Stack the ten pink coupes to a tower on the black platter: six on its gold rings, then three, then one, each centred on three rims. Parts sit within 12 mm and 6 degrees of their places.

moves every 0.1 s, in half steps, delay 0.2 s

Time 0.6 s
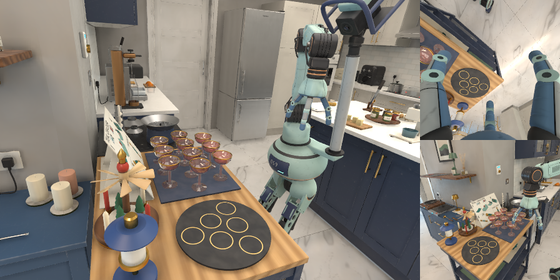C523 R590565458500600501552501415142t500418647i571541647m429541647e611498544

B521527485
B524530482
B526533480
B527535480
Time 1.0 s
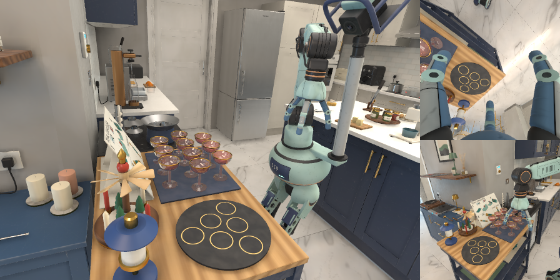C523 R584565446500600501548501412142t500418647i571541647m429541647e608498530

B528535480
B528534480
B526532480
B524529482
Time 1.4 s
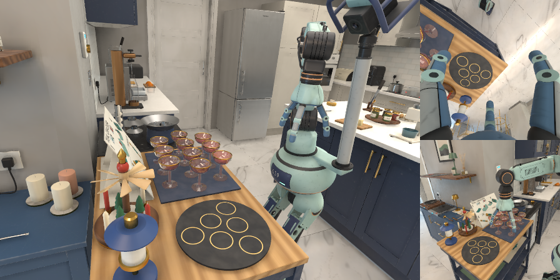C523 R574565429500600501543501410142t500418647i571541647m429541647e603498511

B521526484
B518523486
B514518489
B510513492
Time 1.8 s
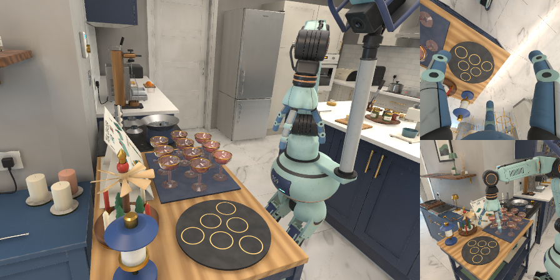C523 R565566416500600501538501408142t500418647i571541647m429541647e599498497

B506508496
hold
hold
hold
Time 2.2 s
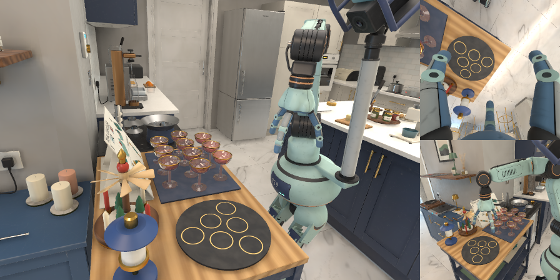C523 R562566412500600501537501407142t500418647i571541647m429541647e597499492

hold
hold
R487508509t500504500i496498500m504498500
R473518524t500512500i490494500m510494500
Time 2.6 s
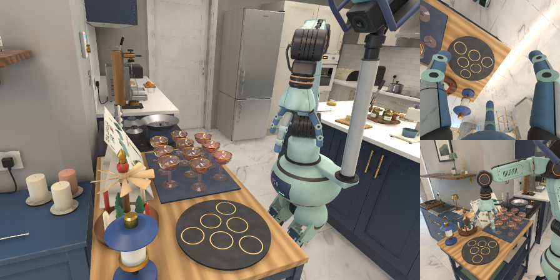C523 R562566413500600501537501407142t500418647i571541647m429541647e597498493

R458528539498496500500i490494500m510494500
R447538549498492500500t500510499i491495499m509495499
R439542557500488502500t500507500i491495500m509495500
R434544560501482502500t500506500i492495500m508495500
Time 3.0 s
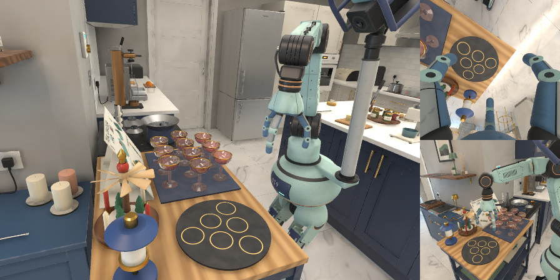C523 R554571420501600500539500408122t500430647i560534647m440534647e596498496

R434546560502480500500t500505500i496498500m504498500
R434548560500480500500t500506500i497498500m503498500
R434546560500480502500t500501501i491495500m509495500
R431544562501480502500t500500499i498499500m502499500
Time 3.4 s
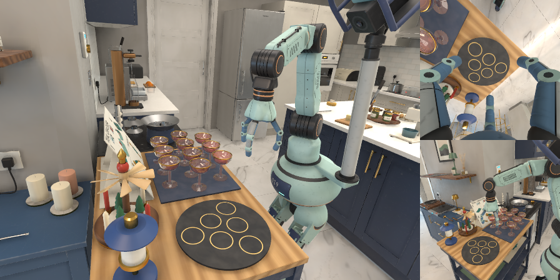C523 R539581433501600500552499415107t500438647i553531647m447531647e594498499

R434544560501480502500t500499500i498499500m502499500
R434546560501478502500t500503500i503502500m497502500
R431548562501478502500
R434544558500480502500t500502500
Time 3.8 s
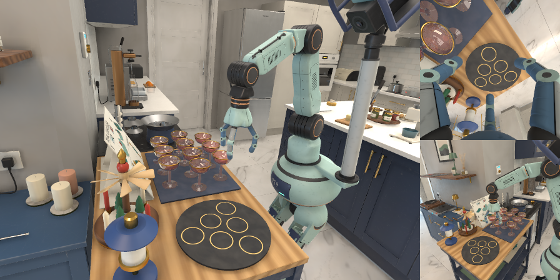C523 R524592447500600500565500424101t500438647i550529647m450529647e589499499

R434544558500482502500
R436544559501484502500
R442540552502490500500
R450534543502494500500
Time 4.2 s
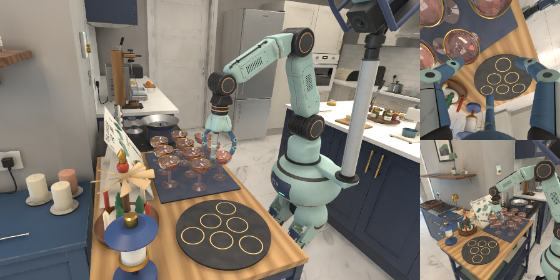C523 R508603462500600500576499435102t500440647i551530647m449530647e580503498

R461526534
R474516522
R489508512
R497502503
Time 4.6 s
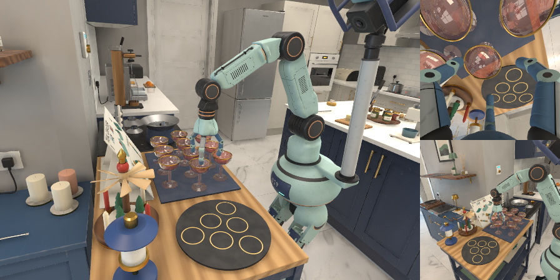C523 R501608468501600500577500436102t500440647i551530647m449530647e573506498

hold
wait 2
R496514501
R491528502
R491536502
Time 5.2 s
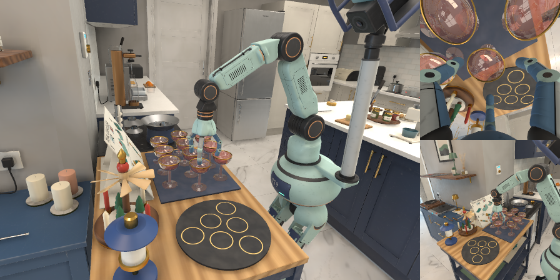C523 R500608468500600500577500436102t500440647i551530647m449530647e572506498

R492536500
R496532501
R500524502
R500512500
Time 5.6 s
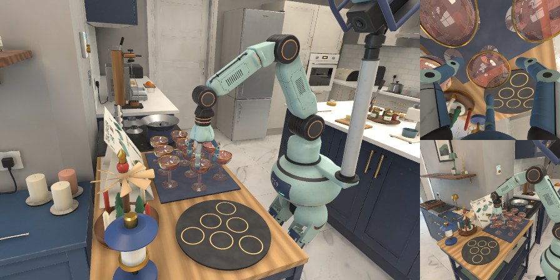C523 R499616469500600500577500436102t500440647i551530647m449530647e568509497

hold
hold
hold
Rt500513500i490494500m510494500
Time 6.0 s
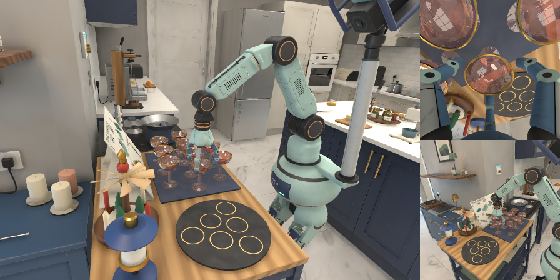C523 R499618469500600500577500436102t500440647i551530647m449530647e568509497

hold
Ri490494500m510494500
Rt500495500i490494500m510494500
Ri499499500m501499500
Rt500499500i495497499m505498499
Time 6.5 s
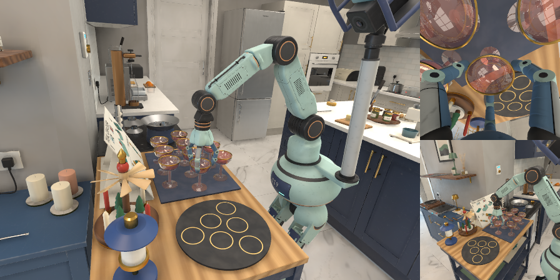C523 R499618469500600500577500436081t500450647i542524647m459524647e568509497

Rt500507500i489495498m511495498
Rt500510499i486493497m514493497
hold
Rt500512499i484491497m516491497
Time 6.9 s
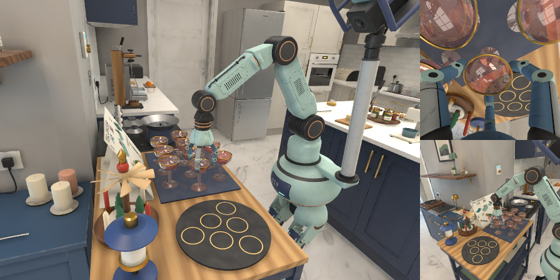C523 R499618469500600500577500436078t500449647i540522646m461522646e568509497

R500488500t500511499
R500470500
R499462479m516492497
R497464446
R493476418500502500500
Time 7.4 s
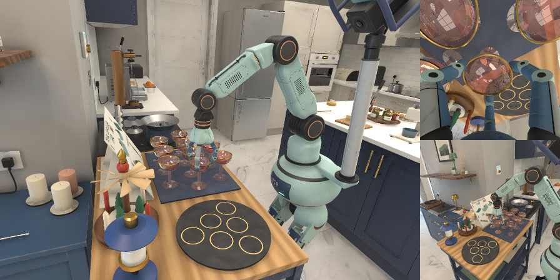C523 R498614468500600500577500436077t500449647i539522646m462521647e569508497

R491490401500504500500
R493498395500506500500
R493500393498506500500
R493502395498504500500
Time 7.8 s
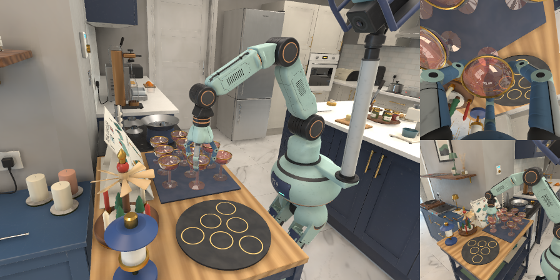C523 R497610450500600501576501435075t500449647i538521646m463521647e566513488

R493504395498504500500
R493506395498504500500
R493506395500504502500
R492508399500504502500
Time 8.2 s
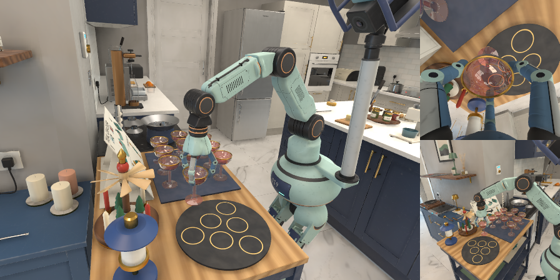C523 R496611427501600501573500432075t500449647i538521646m463521647e561523476

R493508412498504500500t500511499i486493497m513491497
R495508429
R496504448
R497502468
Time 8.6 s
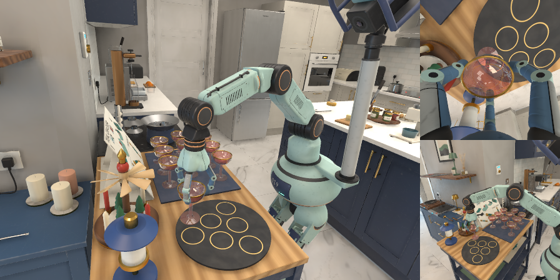C523 R494612406501600501571500430075t500449647i538521646m463521647e557537464

R498502489
hold
R500498500
hold
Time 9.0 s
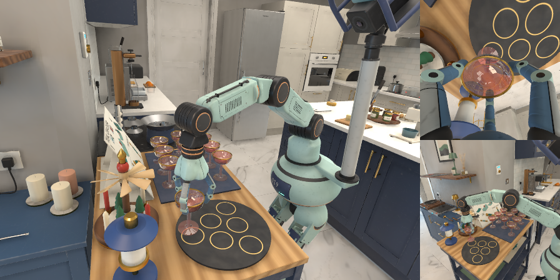C523 R494613401500600500571500430075t500449647i538521646m462521647e556541461

hold
hold
R504508501
R511516498
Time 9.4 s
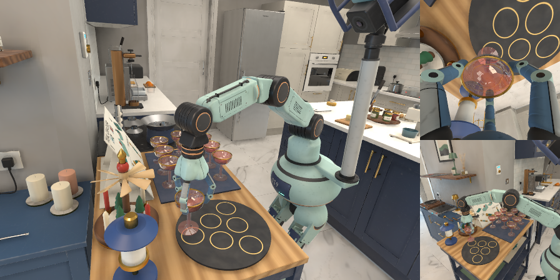C523 R494613401500600500571500430075t500449647i538521646m462521647e556541461

R513518497
R511518498
R506518499i487491497
R502516499
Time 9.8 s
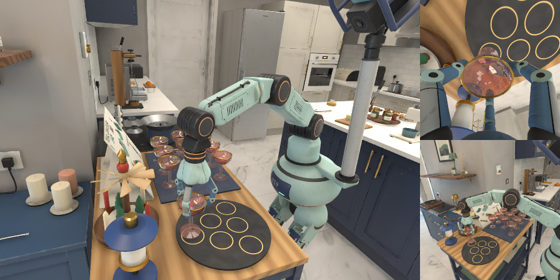C523 R496617400500600500571500430075t500449647i538521646m462521647e557540461

R502512500
R500506500
R500502500
hold
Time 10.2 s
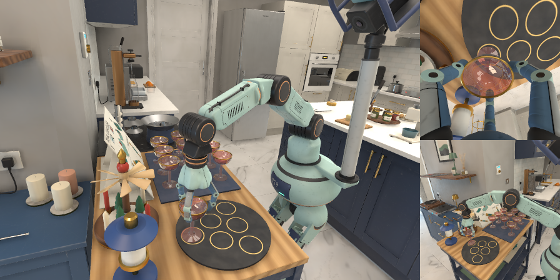C523 R497620400500600500571500430075t500449647i538521646m463521647e557540461

hold
R500500500t500508499i490494498m510493498
Rt500503500i497498500m503498500
Rt500499500i501501500m499501500
Rt500497500i503502500m497502500
Rt500495500i504502500m496502500
Rt500488500i514508500m485509500
Rt500490500i512507500m488507500
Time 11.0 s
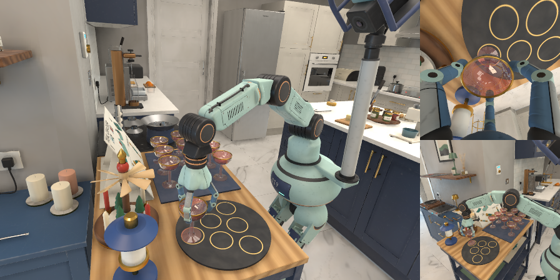C523 R496620400500600500571500430080t500447647i540522647m460522647e557540461

Rt500496500i508506500
Rt500503500
Rm500501500
R500496500
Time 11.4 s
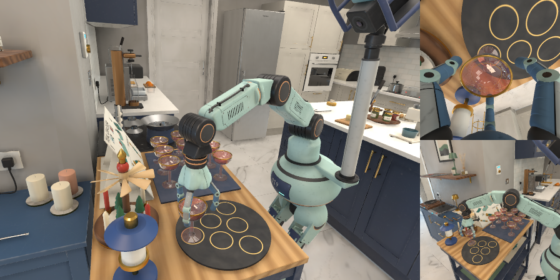C523 R497620400500600500571500430104t500438647i551530647m448529647e557540461

R500480500
R501462506
R510456535
R521462567
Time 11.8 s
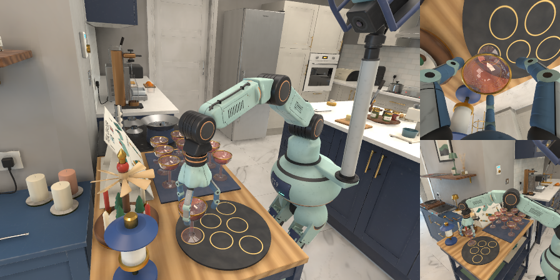C523 R497615401500600500571500430102t500441647i551530647m449530647e557538462

R525472591
R527484601
R528492604
R530494606502498500500
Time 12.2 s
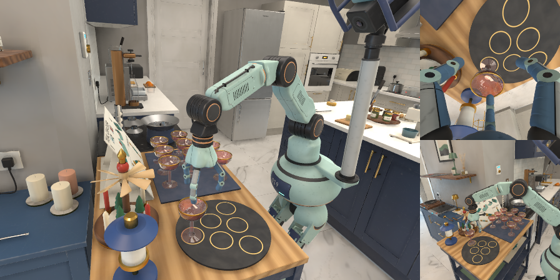C523 R501610418500600500571500430102t500441647i551530647m449530647e564521474

R531494608
R530494606
R528496604
R528496604
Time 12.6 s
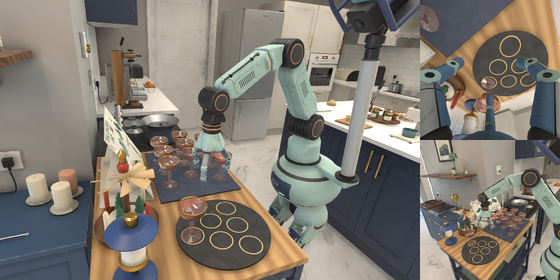C523 R508608442499600500572500430102t500441647i551530647m449530647e573509488

R529498602
R528502604
R528506604
R529508602
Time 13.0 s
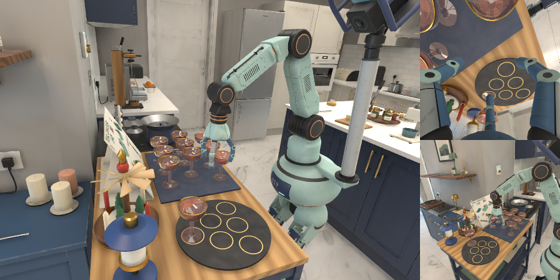C523 R514608464500600499572500431102t500441647i551530647m449530647e582502500

R527512593502498500500
R521514581
R516512562
R511508540
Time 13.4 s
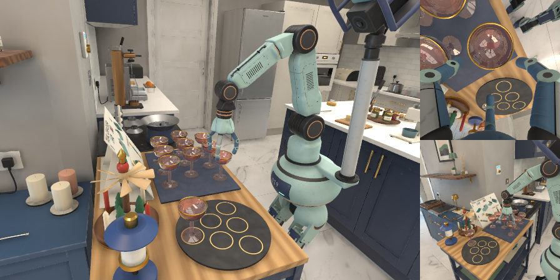C523 R520610485499600499573500431102t500441647i551530647m449530647e589498507

R505504520
R502502507
hold
hold
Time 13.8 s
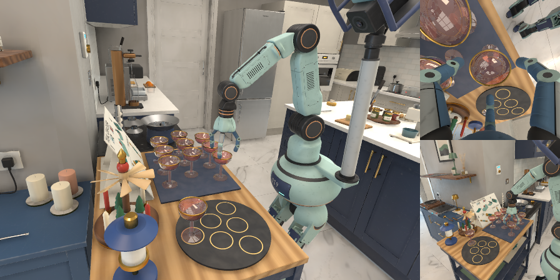C523 R521612491500600500573500431102t500441647i551530647m449530647e590497508

hold
R502514499
R502528499
R502530499
R502524500
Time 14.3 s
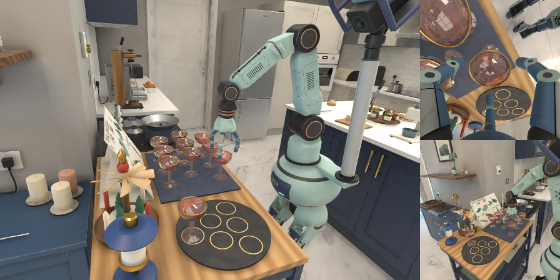C523 R521614490500600500573500431102t500441647i551530647m449530647e589498507

R500514500
hold
hold
hold
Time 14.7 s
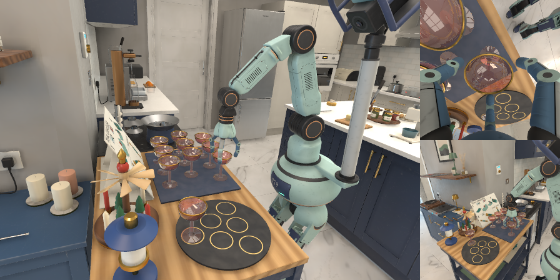C523 R522618490500600500573500431102t500441647i551530647m449530647e587499507

Rt500511500i491494500m509494500
hold
Rt500510500i491494500m509494500
Rt500493500i490494500m510494500
Ri490494500m510494500
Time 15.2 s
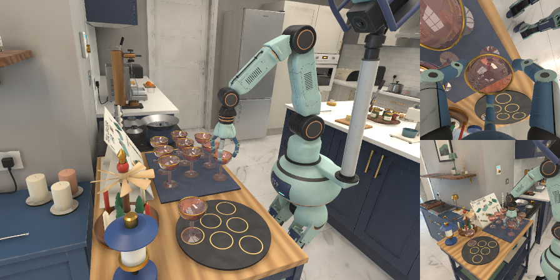C523 R522618490500600500573500431082t500451647i543525647m457524647e587499507

Rt500497499i497498499m503499499
Rt500507499i492497498m508497498
Rt500513499i486494497m513494497
hold
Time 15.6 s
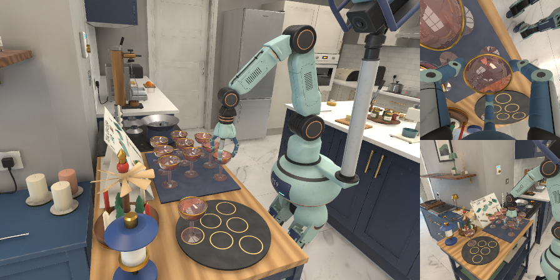C523 R522618490500600500573500431081t500446646i541522647m460521647e587499507

Rm513494498
R500488500t500507500
R500470498
R501462478
R502466443500502500500
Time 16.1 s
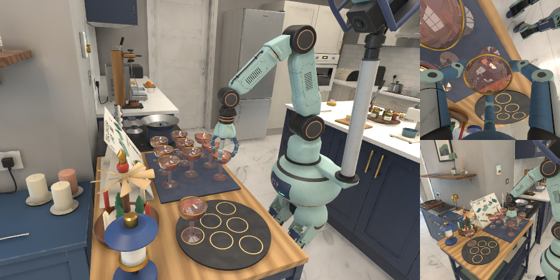C523 R521616490500600500573500431078t500448646i540521646m460521646e589498507

R500478414500504498500
R500488399500506498500
R501496393498508500500
R501498393498508500500
